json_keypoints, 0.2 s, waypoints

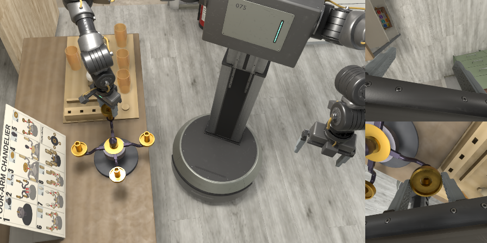R 438 -429 180, 0 0 -100, -31 -95 0, 57. L 506 291 444, 0 0 -100, 0 100 0, 110. Base. Camera 1109 33 1369, -52 -13 -85, -34 94 6
{"right": {"points": [438.6, -428.5, 299.6, 450.4, -392.2, 179.6, 426.6, -465.2, 179.7]}, "left": {"points": [506.0, 290.9, 564.3, 506.0, 355.9, 444.3, 506.0, 225.9, 444.3]}, "base": [0.0, 0.0, 0.000]}

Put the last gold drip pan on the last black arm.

{"right": {"points": [438.2, -428.2, 294.7, 448.8, -395.5, 174.7, 427.5, -461.3, 174.8]}, "left": {"points": [506.0, 291.0, 564.3, 505.9, 356.0, 444.3, 505.9, 226.0, 444.3]}, "base": [0.2, -0.1, 0.000]}
